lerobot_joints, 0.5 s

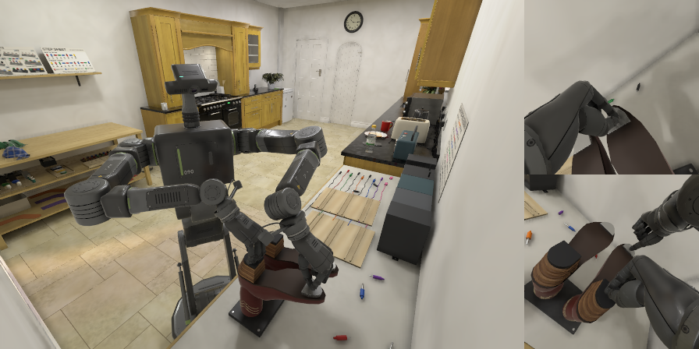R joints 89 16 -89 97 -115 60 -139, 464 90 262, 2 2 -100, 70 72 3, 0, tips 9 47 123, 18 47 124, 3 52 125, -12 51 122, -27 53 110. L joints 104 27 -113 78 67 -73 91, 616 195 258, 1 -1 -100, -83 -56 -1, 0, tips 13 -42 123, 17 -50 125, 7 -45 63, -10 -42 57, -22 -42 52. Torso joints 392. Base. Camera 971 -72 778, -84 31 -44, 35 94 0
{"right_j1.pos": 89.0, "right_j2.pos": 15.9, "right_j3.pos": -88.6, "right_j4.pos": 96.6, "right_j5.pos": -114.9, "right_j6.pos": 60.5, "right_j7.pos": -138.8, "right_grip.pos": 0, "right_thumb_x.pos": 9.4, "right_thumb_y.pos": 47.0, "right_thumb_z.pos": 122.6, "right_index_x.pos": 17.5, "right_index_y.pos": 47.4, "right_index_z.pos": 124.2, "right_middle_x.pos": 2.9, "right_middle_y.pos": 52.3, "right_middle_z.pos": 124.7, "right_ring_x.pos": -12.3, "right_ring_y.pos": 51.1, "right_ring_z.pos": 121.7, "right_little_x.pos": -27.2, "right_little_y.pos": 52.6, "right_little_z.pos": 109.6, "left_j1.pos": 103.5, "left_j2.pos": 26.7, "left_j3.pos": -112.8, "left_j4.pos": 77.8, "left_j5.pos": 67.2, "left_j6.pos": -73.3, "left_j7.pos": 91.4, "left_grip.pos": 0, "left_thumb_x.pos": 12.6, "left_thumb_y.pos": -42.3, "left_thumb_z.pos": 123.1, "left_index_x.pos": 16.9, "left_index_y.pos": -49.6, "left_index_z.pos": 125.0, "left_middle_x.pos": 6.6, "left_middle_y.pos": -44.9, "left_middle_z.pos": 63.2, "left_ring_x.pos": -10.0, "left_ring_y.pos": -42.2, "left_ring_z.pos": 56.8, "left_little_x.pos": -21.9, "left_little_y.pos": -41.5, "left_little_z.pos": 51.7, "t1.pos": 392.3, "forward.pos": 0.0, "left.pos": 0.0, "turn_left.pos": 0.0}

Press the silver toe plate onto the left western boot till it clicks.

{"right_j1.pos": 88.1, "right_j2.pos": 15.8, "right_j3.pos": -89.5, "right_j4.pos": 96.2, "right_j5.pos": -115.0, "right_j6.pos": 60.4, "right_j7.pos": -139.0, "right_grip.pos": 0, "right_thumb_x.pos": 18.3, "right_thumb_y.pos": 70.8, "right_thumb_z.pos": 110.7, "right_index_x.pos": 19.5, "right_index_y.pos": 34.9, "right_index_z.pos": 118.9, "right_middle_x.pos": 4.4, "right_middle_y.pos": 43.2, "right_middle_z.pos": 121.6, "right_ring_x.pos": -12.2, "right_ring_y.pos": 51.8, "right_ring_z.pos": 121.8, "right_little_x.pos": -27.1, "right_little_y.pos": 52.6, "right_little_z.pos": 109.6, "left_j1.pos": 103.3, "left_j2.pos": 26.7, "left_j3.pos": -112.5, "left_j4.pos": 77.6, "left_j5.pos": 67.0, "left_j6.pos": -73.4, "left_j7.pos": 91.2, "left_grip.pos": 0, "left_thumb_x.pos": 17.0, "left_thumb_y.pos": -62.5, "left_thumb_z.pos": 115.2, "left_index_x.pos": 20.7, "left_index_y.pos": -28.6, "left_index_z.pos": 115.1, "left_middle_x.pos": 6.6, "left_middle_y.pos": -44.8, "left_middle_z.pos": 63.0, "left_ring_x.pos": -10.1, "left_ring_y.pos": -42.8, "left_ring_z.pos": 56.8, "left_little_x.pos": -21.6, "left_little_y.pos": -41.5, "left_little_z.pos": 51.5, "t1.pos": 391.6, "forward.pos": 0.1, "left.pos": -0.1, "turn_left.pos": 0.0}
